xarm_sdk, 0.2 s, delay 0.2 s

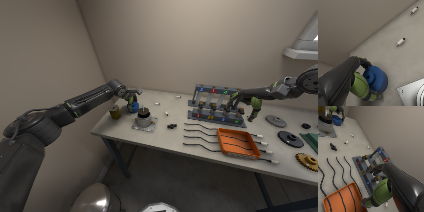R 402 -389 1026, -1 0 -100, 96 26 -1, 79, tips 15 0 125, 23 94 126, 6 94 125, -10 40 66, -21 39 60. L 659 105 887, 0 1 -100, -98 22 0, 72, tips 15 -3 125, 24 -90 125, 6 -91 125, -10 -43 56, -22 -42 51. Base. Head -6 40. Camera 107 -11 1337, 76 -8 -65, -10 -99 0
right.set_servo_cartesian([401.7, -389.4, 1025.8, -179.6, -0.1, 105.4])
right.set_gripper_position(704)
right.move_thumb(15.0, -0.3, 124.5)
right.move_index(23.4, 93.9, 125.6)
right.move_middle(6.0, 94.4, 125.1)
right.move_ring(-9.9, 40.1, 65.8)
right.move_little(-21.4, 39.3, 59.5)
left.set_servo_cartesian([659.2, 105.4, 886.5, 179.9, 0.4, -102.8])
left.set_gripper_position(641)
left.move_thumb(14.8, -3.1, 124.5)
left.move_index(23.9, -90.2, 125.5)
left.move_middle(6.0, -90.7, 125.2)
left.move_ring(-9.9, -43.3, 55.6)
left.move_little(-21.9, -41.7, 50.8)
base.move(0.0, 0.0, 0.0)
head.move(-6.0, 40.1)

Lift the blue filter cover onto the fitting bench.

right.set_servo_cartesian([421.1, -326.3, 1028.6, -179.6, 0.0, 105.4])
right.set_gripper_position(720)
right.move_thumb(15.0, -1.3, 124.5)
right.move_index(23.4, 94.1, 125.6)
right.move_middle(6.0, 95.3, 125.0)
right.move_ring(-9.9, 40.0, 65.9)
right.move_little(-20.8, 39.2, 58.7)
left.set_servo_cartesian([659.1, 105.6, 887.8, 179.8, 0.4, -102.8])
left.set_gripper_position(659)
left.move_thumb(14.9, -0.7, 124.5)
left.move_index(23.9, -92.4, 125.4)
left.move_middle(6.0, -92.8, 125.2)
left.move_ring(-10.0, -42.7, 55.7)
left.move_little(-21.3, -41.2, 51.2)
